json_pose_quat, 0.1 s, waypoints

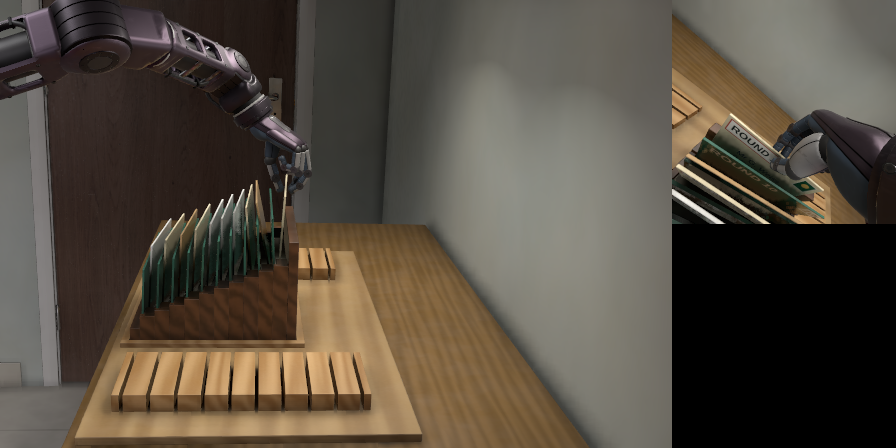R 619 42 233, 0 0 -100, 100 -5 0, 7, tips 13 30 105, 20 49 105, 5 49 105, -8 34 55, -18 33 50. Base. Camera 574 -1237 521, 10 96 -26, 100 -9 4
{"arm": {"position": [0.619, 0.042, 0.233], "rotation": [0.001, 0.724, 0.690, -0.001], "gripper": 0.007, "thumb": [0.013, 0.030, 0.105], "index": [0.020, 0.049, 0.105], "middle": [0.005, 0.049, 0.105], "ring": [-0.008, 0.034, 0.055], "little": [-0.018, 0.033, 0.050]}, "base": [0.000, 0.000, 0.000]}

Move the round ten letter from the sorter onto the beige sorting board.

{"arm": {"position": [0.619, 0.042, 0.231], "rotation": [0.002, 0.721, 0.693, -0.001], "gripper": 0.000, "thumb": [0.013, 0.034, 0.105], "index": [0.020, 0.045, 0.105], "middle": [0.005, 0.046, 0.105]}, "base": [0.000, 0.001, 0.000]}
